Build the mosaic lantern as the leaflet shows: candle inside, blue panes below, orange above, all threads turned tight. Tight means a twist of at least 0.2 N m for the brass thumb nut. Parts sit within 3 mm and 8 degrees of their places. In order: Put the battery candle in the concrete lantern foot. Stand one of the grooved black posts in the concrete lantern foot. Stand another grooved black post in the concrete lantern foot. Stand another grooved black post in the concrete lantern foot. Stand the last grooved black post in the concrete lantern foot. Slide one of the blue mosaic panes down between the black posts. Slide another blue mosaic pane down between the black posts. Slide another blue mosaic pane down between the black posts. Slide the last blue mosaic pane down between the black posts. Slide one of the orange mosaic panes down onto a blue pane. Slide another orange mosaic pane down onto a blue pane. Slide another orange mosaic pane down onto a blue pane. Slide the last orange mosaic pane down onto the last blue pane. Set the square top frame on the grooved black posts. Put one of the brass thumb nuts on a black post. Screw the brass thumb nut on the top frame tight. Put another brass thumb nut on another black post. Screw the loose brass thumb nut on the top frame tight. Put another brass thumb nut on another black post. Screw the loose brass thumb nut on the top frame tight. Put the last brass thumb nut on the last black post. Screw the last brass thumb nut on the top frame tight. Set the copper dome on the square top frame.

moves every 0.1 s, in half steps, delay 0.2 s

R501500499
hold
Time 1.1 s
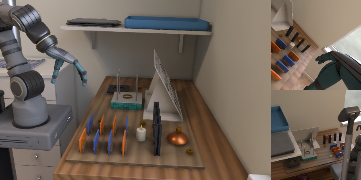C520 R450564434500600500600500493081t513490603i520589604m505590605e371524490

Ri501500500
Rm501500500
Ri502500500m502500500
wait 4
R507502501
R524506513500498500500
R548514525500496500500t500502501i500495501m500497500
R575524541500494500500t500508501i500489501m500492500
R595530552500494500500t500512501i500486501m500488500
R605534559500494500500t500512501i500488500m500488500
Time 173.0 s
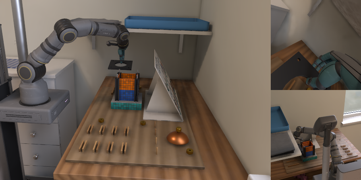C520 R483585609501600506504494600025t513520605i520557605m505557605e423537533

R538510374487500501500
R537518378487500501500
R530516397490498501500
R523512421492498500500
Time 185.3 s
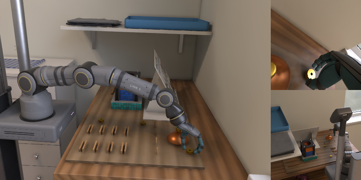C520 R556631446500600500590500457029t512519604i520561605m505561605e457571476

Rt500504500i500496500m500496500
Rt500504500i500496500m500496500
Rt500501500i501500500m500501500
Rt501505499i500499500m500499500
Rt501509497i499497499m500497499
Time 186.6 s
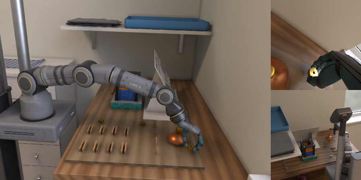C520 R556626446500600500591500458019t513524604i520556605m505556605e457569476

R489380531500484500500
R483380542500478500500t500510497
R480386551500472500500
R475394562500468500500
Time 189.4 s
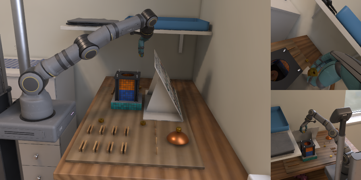C520 R510568566500600500486500599019t513525604i520556605m505556605e450550509

R490570518
R496542504501496499500
hold
hold
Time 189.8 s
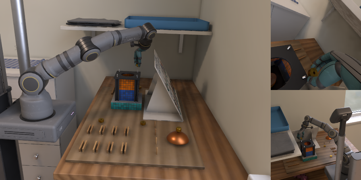C520 R507584574500600500473500596019t512524604i520555605m505556605e452552510

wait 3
R501498499
Rt502510497i499496499
hold
R500498497
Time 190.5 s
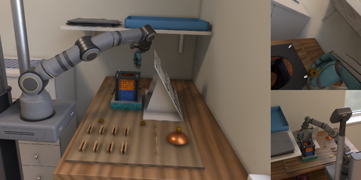C520 R507584574500600500473500596019t511524604i520555605m505556605e452551508

hold
hold
R500506494
R500514492
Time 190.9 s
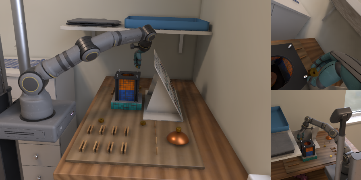C520 R507584574500600500473500596019t512524604i520555605m505556605e452552508

R500516492
R499514496
hold
hold
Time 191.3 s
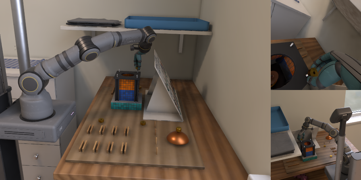C520 R507587573500600500473500596019t512524604i520555605m505556605e452551507

hold
R500506497
R500512497
hold
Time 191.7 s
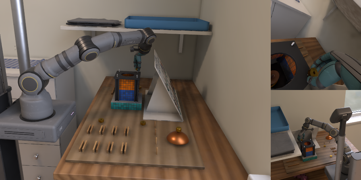C520 R507588573500600500473500596019t513525604i520555605m505556605e452551506

R501504499500504500500
R501500499500528500500
R501500499499556501500
R500498497499588501500
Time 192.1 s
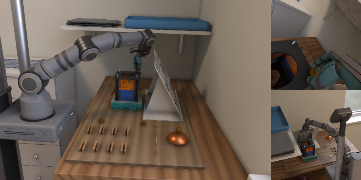C520 R507589573500600500475500597019t513524604i520555605m505556605e452551505

R500500497500610500500
R500500497499622499500
R500502497499626499500
R500502497500626500500
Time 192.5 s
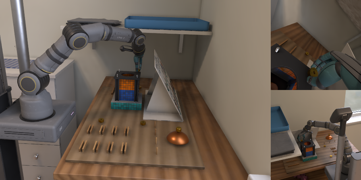C520 R507589573500600499532501595019t513525604i520555605m505556605e442538500

R500500497501626499500
R500500497501626499500
R501500499499626499500
R501500499499626499500
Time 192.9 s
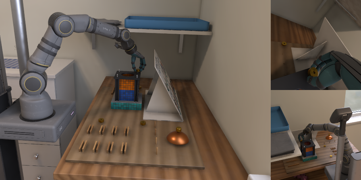C520 R507590573499600500591501542019t513525604i520556605m505556605e426527509

R501500499497624497500
R501500499497608497500e535556572
R500500497499586499500t500507499i499496499m500496499
R501498496500550500500t500503500i500499500m500499500
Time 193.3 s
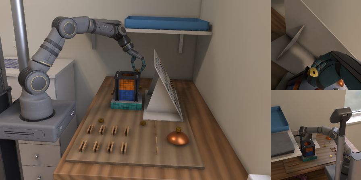C520 R507589573500600500594500465019t513524604i520555605m505556605e425532523

R501498496500514500500t500500499i500501500m500501500
R501498496500474500500t500499500i500502500m500502500
R501498496500442500500i500503500m500503500
R501498499500410500500t500499500i500503500m500503500
